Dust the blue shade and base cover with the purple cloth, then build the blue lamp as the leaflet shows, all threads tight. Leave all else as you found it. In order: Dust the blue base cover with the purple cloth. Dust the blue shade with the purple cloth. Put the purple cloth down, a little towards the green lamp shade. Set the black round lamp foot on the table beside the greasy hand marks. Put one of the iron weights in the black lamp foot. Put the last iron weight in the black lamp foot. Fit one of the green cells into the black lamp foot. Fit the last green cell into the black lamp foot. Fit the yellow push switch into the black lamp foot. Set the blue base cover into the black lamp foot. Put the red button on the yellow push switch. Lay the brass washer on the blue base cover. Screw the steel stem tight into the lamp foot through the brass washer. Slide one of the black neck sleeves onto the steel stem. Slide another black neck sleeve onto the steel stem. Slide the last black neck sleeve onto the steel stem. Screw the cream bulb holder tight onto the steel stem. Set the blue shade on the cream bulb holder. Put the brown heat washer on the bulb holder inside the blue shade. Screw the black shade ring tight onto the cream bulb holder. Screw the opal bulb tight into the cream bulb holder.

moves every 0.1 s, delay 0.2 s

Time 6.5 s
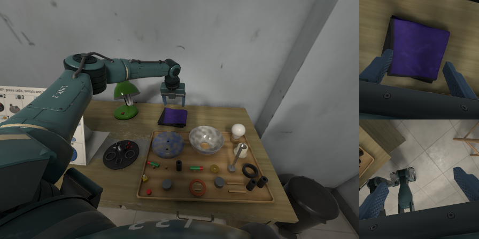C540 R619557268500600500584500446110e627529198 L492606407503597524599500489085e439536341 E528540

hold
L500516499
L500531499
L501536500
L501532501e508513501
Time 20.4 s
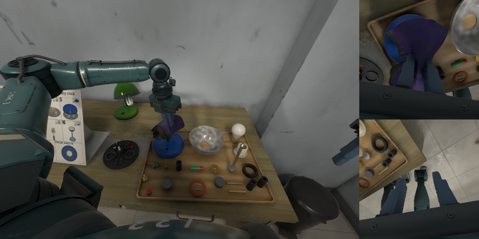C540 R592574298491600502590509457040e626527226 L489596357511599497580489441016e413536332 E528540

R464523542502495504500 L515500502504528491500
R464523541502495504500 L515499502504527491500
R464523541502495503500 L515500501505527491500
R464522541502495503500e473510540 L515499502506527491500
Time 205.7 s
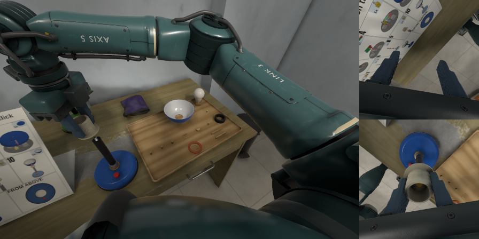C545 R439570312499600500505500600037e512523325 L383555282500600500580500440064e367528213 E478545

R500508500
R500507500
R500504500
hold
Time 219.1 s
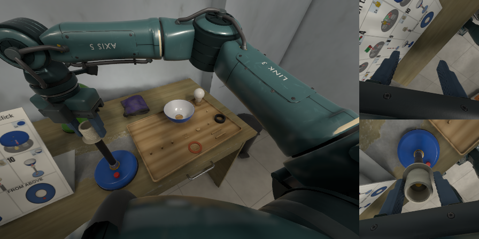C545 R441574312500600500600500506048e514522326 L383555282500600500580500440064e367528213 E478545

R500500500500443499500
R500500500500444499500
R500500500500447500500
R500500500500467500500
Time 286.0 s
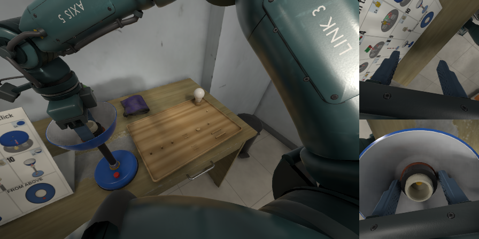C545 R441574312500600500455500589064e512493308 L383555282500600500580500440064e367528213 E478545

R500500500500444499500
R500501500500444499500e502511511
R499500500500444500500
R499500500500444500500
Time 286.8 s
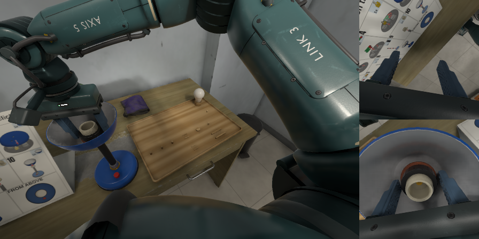C545 R441574312500600500406500466064e514503318 L383555282500600500580500440064e367528213 E478545

R500500500500444499500
R500501500500445499500e500509504
R500501500500444500500
R500500500500448500500
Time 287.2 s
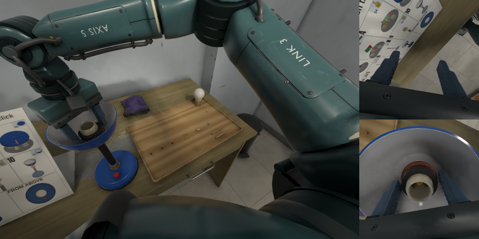C545 R441574312500600500464500407064e515509321 L383555282500600500580500440064e367528213 E478545

R500500500500467500500
R500500500500489500460
R500500500500499500460
R500500500500500500460
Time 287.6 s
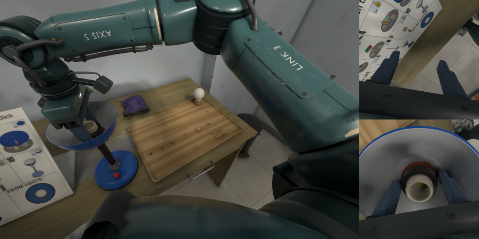C545 R441574312500600500533500406064e515512323 L383555282500600500580500440064e367528213 E478545

R500500500500500500460
R500500500500500500490
R500500500500501500490
R500500500500501500490
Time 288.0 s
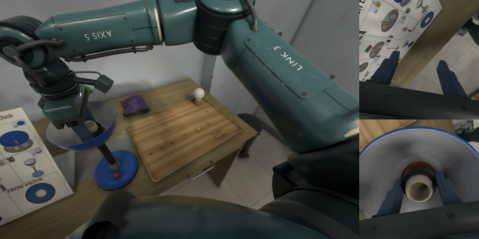C545 R441574312500600500535500406052e515512323 L383555282500600500580500440064e367528213 E478545

R500500500500500500500
hold
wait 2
R500501500500510500500
R500504500500529500500
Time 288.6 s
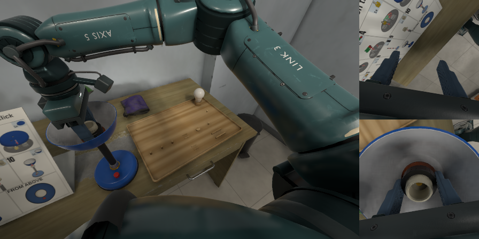C545 R441574312500600500534500406052e515512323 L383555282500600500580500440064e367528213 E478545

R500507500500542500500
R500509501500546500500
R500510501500545500500
R500510501500546500500
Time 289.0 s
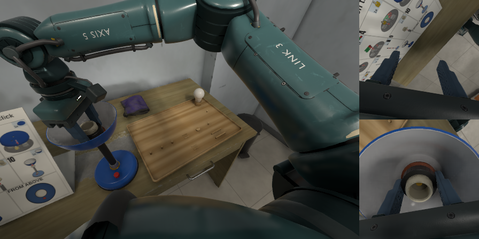C545 R441574312500600500489500401052e515511323 L383555282500600500580501440064e367528214 E478545

R500510501500545500500
R500510501500545500500
R500510501500546500500
R500510501500546500500
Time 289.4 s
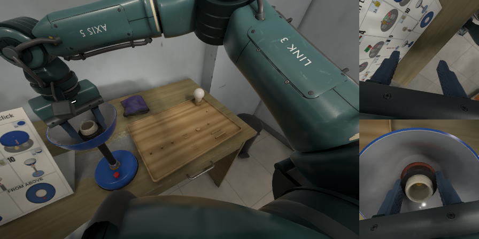C545 R441574312500600500428500431052e514508321 L383555282499600500580501440064e367528214 E478545

R500510501500546500500
R500510501500540500500
R500510501500531500500
R500510501501525500500
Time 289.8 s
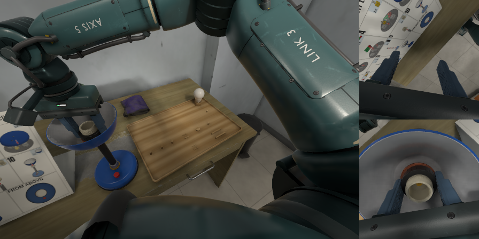C545 R441574312500600500400500493051e514504318 L383555282500600500580501440064e367528214 E478545

R500510501501524500500
R500510501500523500500
R501510502500523500500
R501510501500519500500
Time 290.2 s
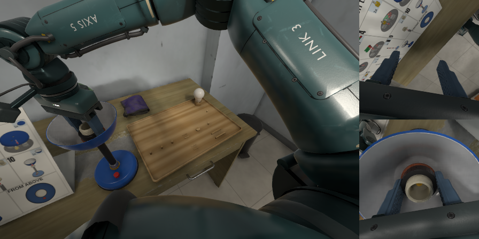C545 R441574312500600500405500531051e513501316 L383555282499600500580501440064e367528214 E478545

R501510501501511500500
hold
hold
R500505501500502500500
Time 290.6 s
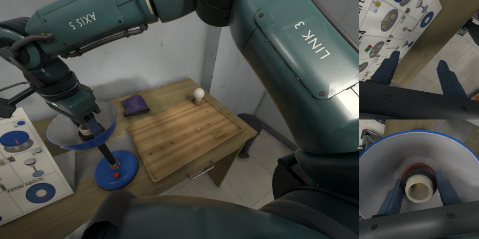C545 R441574312500600500412500547051e513500315 L383555282500600500580501440064e367528214 E478545

R500501501500500500513
R500500501
hold
hold
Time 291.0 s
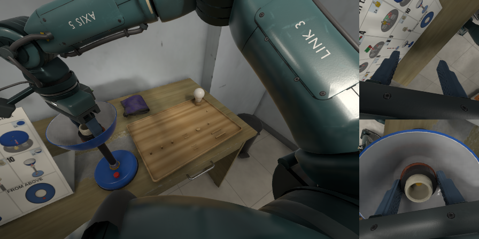C545 R441574312500600500412500547062e513499315 L383555282500600500580500440064e367528213 E478545

R500498501
R500487501
R500475500
R500466499
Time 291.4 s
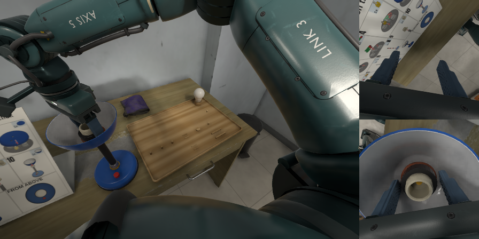C545 R441573312500600500412500548064e513499315 L383555282500600500580500440064e367528213 E478545

R500462499
R500468499
R500478500
R500489500
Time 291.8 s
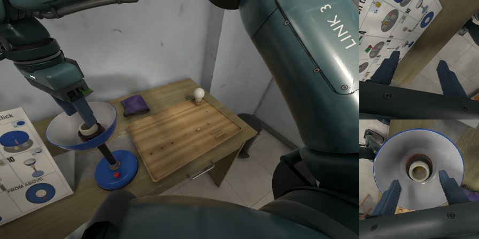C545 R441558312500600500412500548064e515495312 L383555282500600500580500440064e367528214 E478545

hold
hold
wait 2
B501500505
B505500519
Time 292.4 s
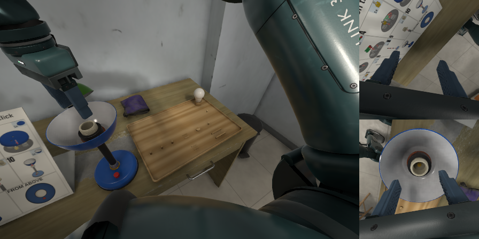C545 R441553312500600500412500548064e516493311 L383555282500600500580500440064e367528213 E478545

B509501535
B511502544
B510501541
B507500526
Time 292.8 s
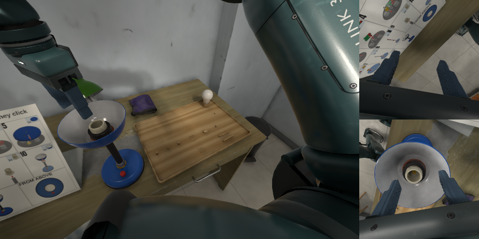C545 R441553312500600500412500548064e518493310 L383555282499600500580500440064e367528215 E478545

hold
hold
hold
hold
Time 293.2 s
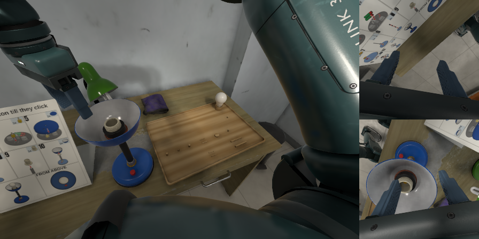C545 R441554312500600500412500548064e516493311 L383555282500600500580500440064e367528213 E478545

hold
R501484500
R503469502500498500508
R515469512500490500500
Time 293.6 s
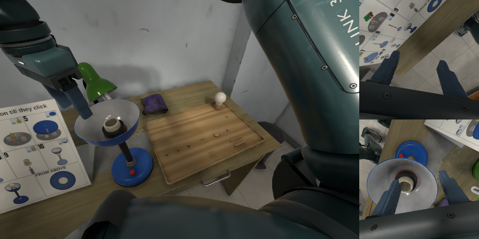C545 R441553312500600500412500548064e516493311 L383555282500600500580500440064e367528213 E478545

R528479522500482500500
R536498530500477500500
R539515533500474500500
R540523534500473499500
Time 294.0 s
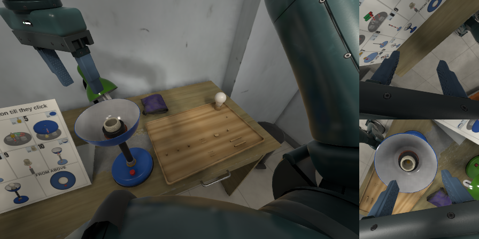C545 R450542319500600500405500530072e522490312 L383555282500600500580500440064e367528213 E478545

R540524533500473499500
R540524533500473500500
R541524533500473500500
R541523533500474500500e536518511
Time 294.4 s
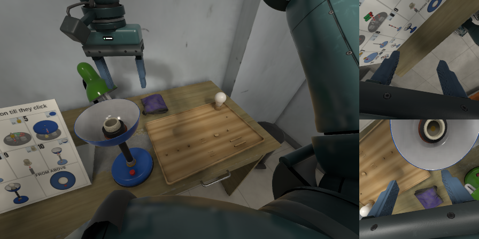C545 R468552334500600500401500489072e540496323 L383555282500600500580500440064e367528213 E478545

R540523533500474499500
R540524533500473499500
R540524533500473500500
R541524534500473500500
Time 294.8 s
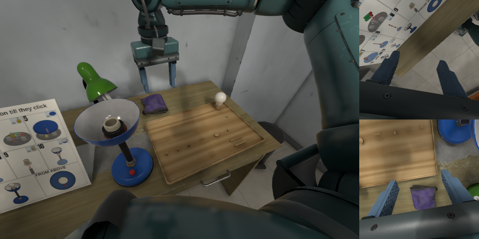C545 R486562349500600500413500451072e556505329 L383555282500600500580500440064e367528213 E478545

R540523533501473500500
R539523533501473500500e524516499
R540523533500473500500
R540523533500473500500
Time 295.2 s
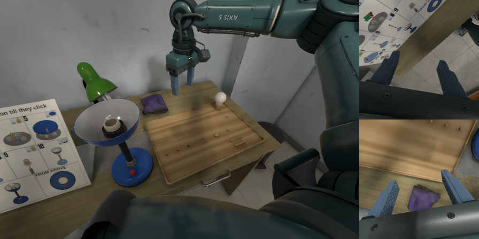C545 R504573364500600500441500420072e570515330 L383555282500600500580500440064e367528213 E478545

R540524534501473500500
R540524534501473500500
R540523533500473499500
R540523533501473499500
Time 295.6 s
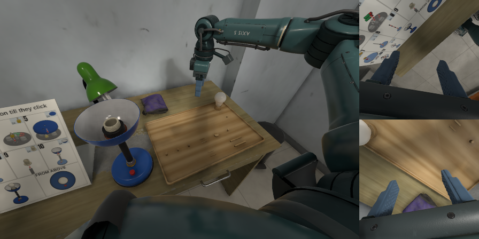C545 R522584378499600500478500403072e578523330 L383555282500600500580500440064e367528213 E478545

R538522532501474500500
R531518525501479500500
R521513517500485500500e497506502
R513508512500490500500e496501501
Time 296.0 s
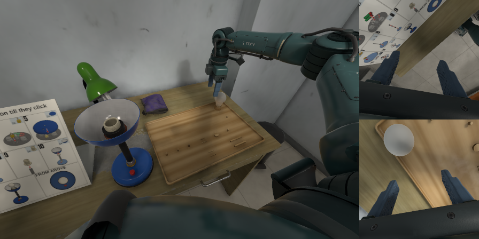C545 R539594392500600500516500401072e581530330 L383555282500600500580500440064e367528213 E478545

R508505508501493500500e497501502
R507503506501495500500
R507503505500496500500
R504502503
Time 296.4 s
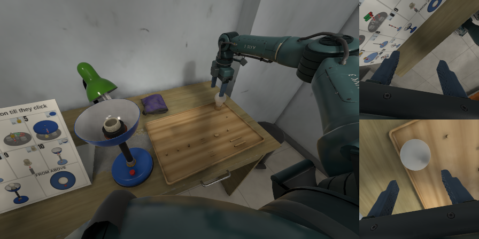C545 R545597397499600500531500405072e579532331 L383555282500600500580500440064e367528213 E478545

R500501501500499499500
hold
R500500500
R502501500
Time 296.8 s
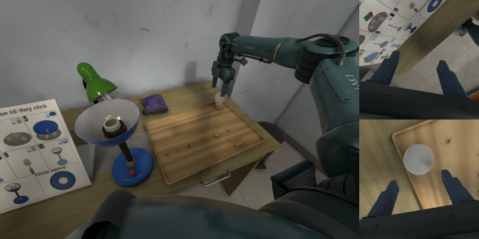C545 R546598398500600500533500406072e579533331 L383555282500600500580500440064e367528213 E478545

R510506501
R517512503
R513520503
R504526501
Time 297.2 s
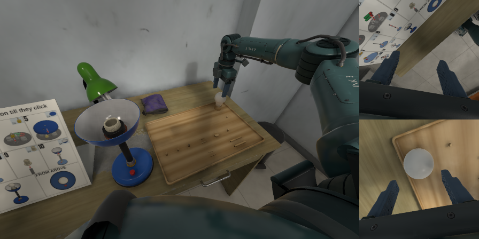C545 R549600399500600500533500406072e579533331 L383555282500600500580500440064e367528214 E478545

R500527500
R500524500
R500518500
R500513500
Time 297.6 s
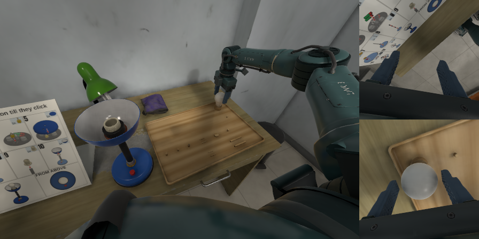C545 R552611399500600500533500406072e579538332 L383555282500600500580500440064e367528213 E478545

R500507500
hold
hold
R500499500500500501494
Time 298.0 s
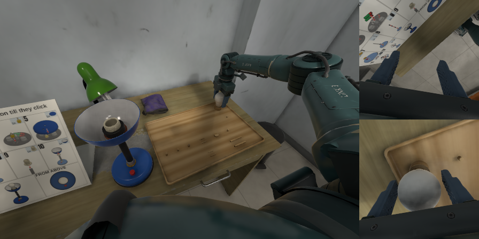C545 R552616399500600500533500406072e578541332 L383555282500600500580500440064e367528213 E478545

hold
R500500500
R500500500500500500494
hold
R500500500500500499494
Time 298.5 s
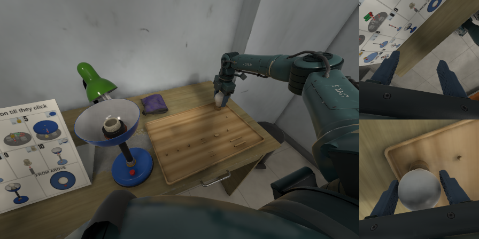C545 R552615399499600500533500406066e579541332 L383555282500600500580500440064e367528213 E478545

hold
R499500500500500500494
hold
R500500500
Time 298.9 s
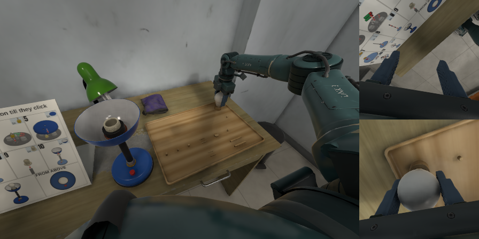C545 R552615399500600500533500406056e578541332 L383555282500600500580500440064e367528213 E478545

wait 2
R500486500
R498472498500498500500
R488465489501491500500
R476466479500483500500
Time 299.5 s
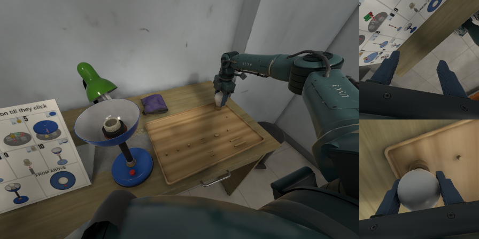C545 R551613399500600500533500406055e579540332 L383555282500600500580500440064e367528213 E478545

R467467472500477500500
R462469468500473500500
R460469466499471499500e499483498
R459469465499470499500e494482500
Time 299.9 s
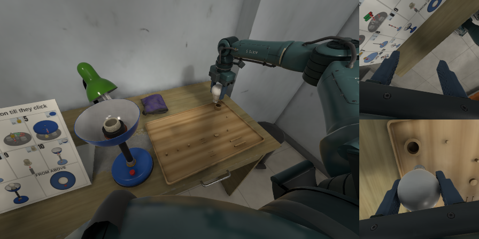C545 R542598391500600501554501416055e584533329 L383555282500600500580500440064e367528213 E478545

R458469465500470500500e492485501
R459469466500471500500e489486502
R459469466499471500500e484484503
R459469466499471500500
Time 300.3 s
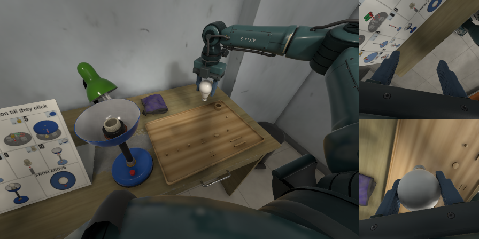C545 R524584376500600501586501448055e582526329 L383555282500600500580500440064e367528213 E478545

R460469466500471500500
R460469466500471500500
R460470466499471499500
R459469466499471499500
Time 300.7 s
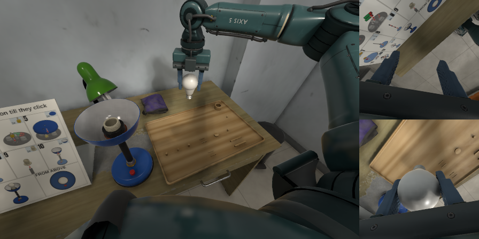C545 R506570361500600501600501491055e574519330 L383555282500600500580500440064e367528213 E478545

R459470467500472500500e466482500
R460470467500472500500e465481497
R459469466500471500500e462482495
R459469466500471500500
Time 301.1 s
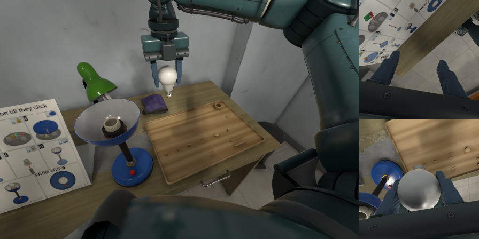C545 R488556346500600500594500535055e560511331 L383555282500600500580500440064e367528213 E478545

R459469466500471500500
R459470466500471500500
R459474466500471500500
R461483467500472500500
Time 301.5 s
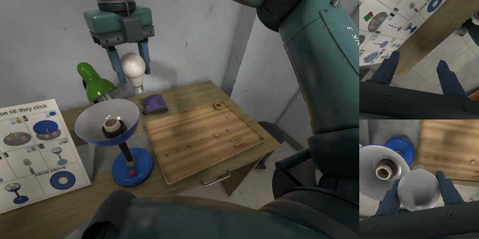C545 R469542331500600500569500573055e542504328 L383555282500600500580500440064e367528213 E478545

R473513478500481500500e476503494
R487541490500491500500e493515506
R496545498500497501500e502519511
R499533500e503515509
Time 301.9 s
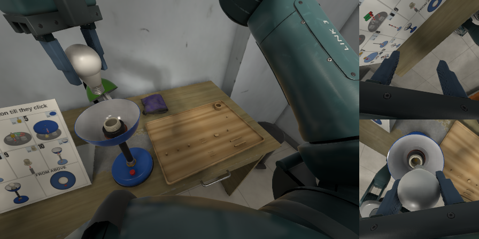C545 R453538318501600501536499593055e525502323 L383555282500600500580500440064e367528214 E478545

R500517500e502507505
hold
hold
hold
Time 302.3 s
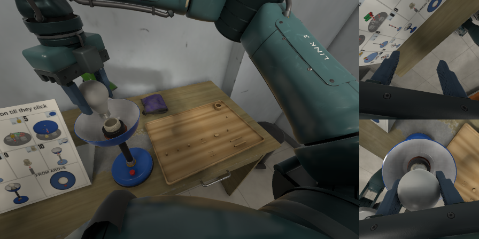C545 R452553317500600501533499594055e526508326 L383555282500600500580500440064e367528213 E478545

R503500499499493500500
R505500497499486499500
R505501497500484499500
R505501497500484500500
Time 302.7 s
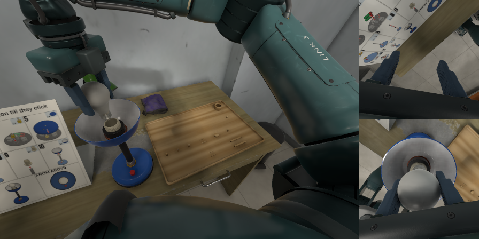C545 R453553317500600500526500597055e526509327 L383556282500600500580500440064e367528213 E478545

R504502497499487500500
R503504497500490500500
R502506498500494500500
R501507499
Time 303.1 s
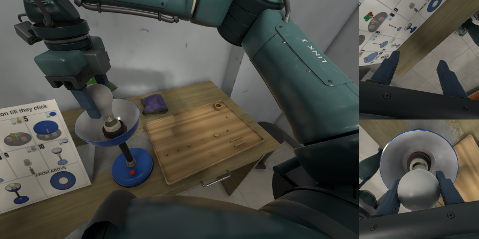C545 R455554315500600500505500600055e527510328 L383555282500600500580500440064e367528213 E478545

R500508501
R500508501
R500508500
R500508500
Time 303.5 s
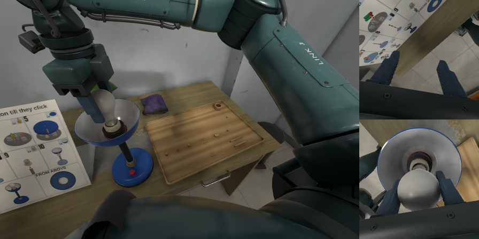C545 R455557315500600499501501600055e528512329 L383555282500600500580500440064e367528213 E478545

hold
hold
hold
R501501499501523500500
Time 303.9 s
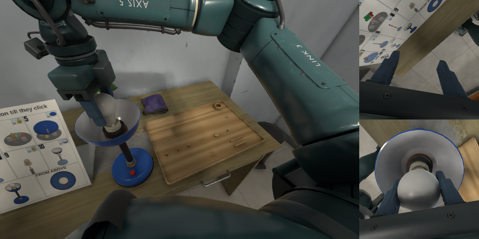C545 R455559315500600499501501600055e528514329 L383556282500600500580500440064e367528213 E478545

R501502499501546499500e501488495
R501502499501554499500
R501501499501554500500
R501501499501555500500
